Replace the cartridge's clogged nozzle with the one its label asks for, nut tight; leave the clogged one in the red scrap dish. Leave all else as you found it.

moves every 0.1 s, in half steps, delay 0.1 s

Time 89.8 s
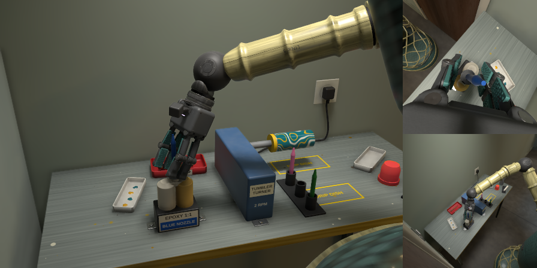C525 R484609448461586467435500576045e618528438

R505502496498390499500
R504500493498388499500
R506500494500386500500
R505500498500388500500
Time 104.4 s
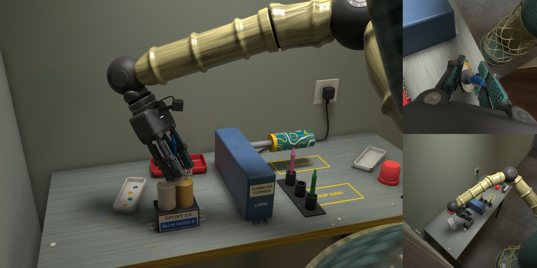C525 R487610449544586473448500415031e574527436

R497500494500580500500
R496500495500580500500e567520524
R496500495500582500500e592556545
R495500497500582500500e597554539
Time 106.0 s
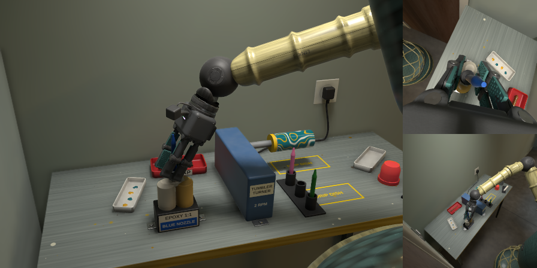C525 R483610449454586479458499591031e622527436

hold
hold
hold
R502498501503500502500
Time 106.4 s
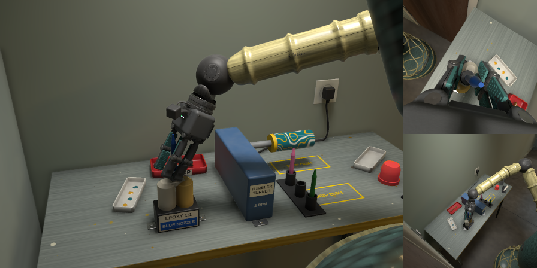C525 R483610449455586475453501588031e622529438

R502498501503506502500
R503498502503514502500
R503498502503520502500
R501500498498496499500
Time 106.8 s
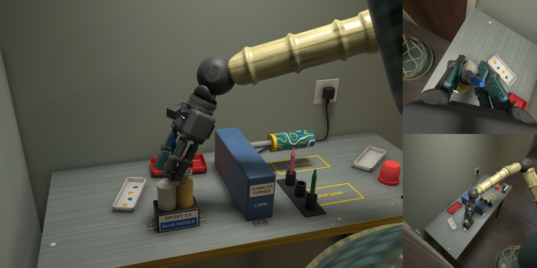C525 R483610449454586477456500590031e623528437

hold
hold
hold
R501500498500496500500
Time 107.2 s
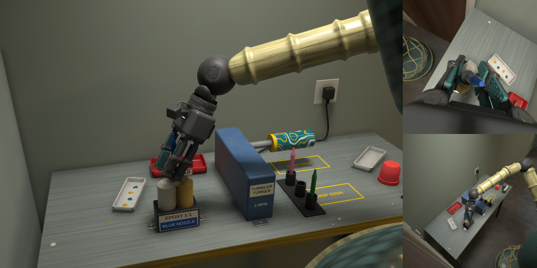C525 R483610449454586477456501590031e622528437

R500500500500500500500
hold
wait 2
R500500500500500500539
hold
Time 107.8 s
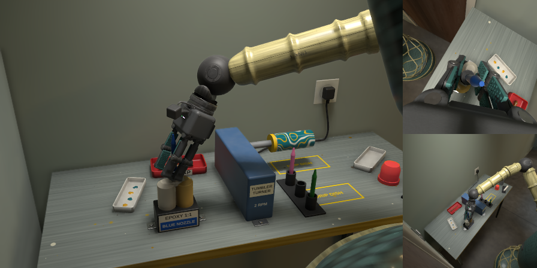C525 R483610449454586477455501590031e622528437

hold
hold
hold
hold
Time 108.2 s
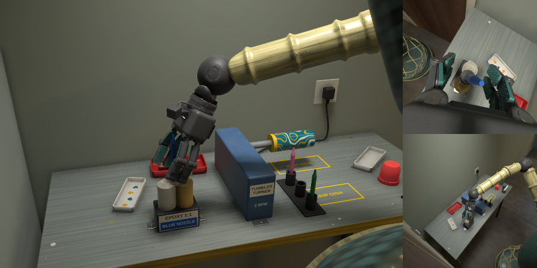C525 R483610449454586477455501590070e622528437

R498498499
R501490498500498500500
R503476499500496500500
R503452502
R505426503
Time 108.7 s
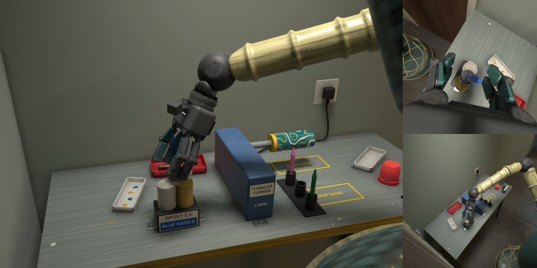C525 R484607449454586476454501589070e623528437

R508406502
R511396501501500498500
R516396495505502496500
R526404483511504493500
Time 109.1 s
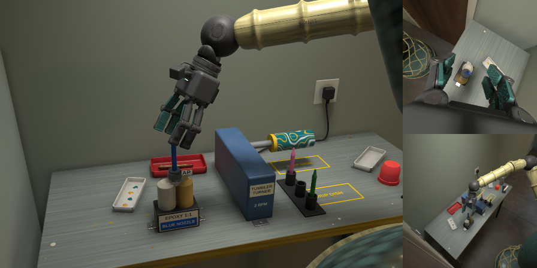C525 R486587449455586477454500589070e626522432

R545418461522508490500
R560434442530512483500e544422415
R571446428537514480500e552442421
R571458428538514478500e551460435
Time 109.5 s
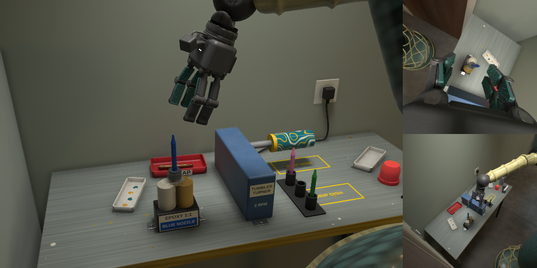C525 R497570440462592496460488591070e633508418

R567468435535514479500e539456430
R554472445529512482500e523450428
R532482463519508488500e511464449
R515492481510504494500
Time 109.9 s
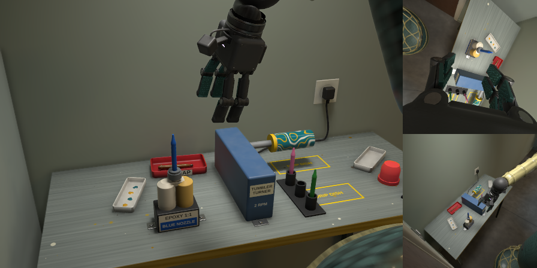C525 R509564428474594520466472590070e643498403

hold
hold
hold
hold
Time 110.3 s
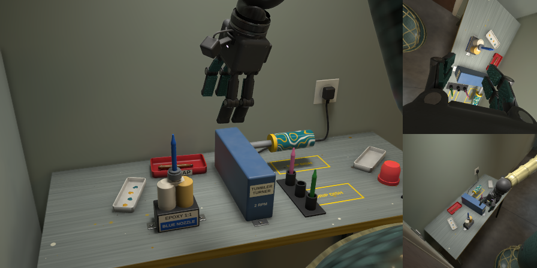C525 R511563426476594524467469589070e643496399

hold
hold
hold
hold
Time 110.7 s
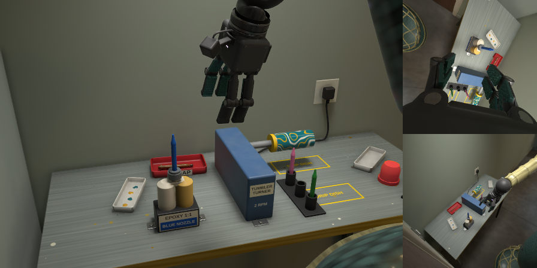C525 R511563426476594524467469589070e643496399

hold
hold
hold
hold
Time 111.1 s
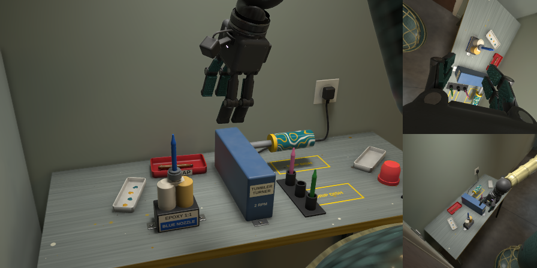C525 R511563426476594524467469589070e643496399

done
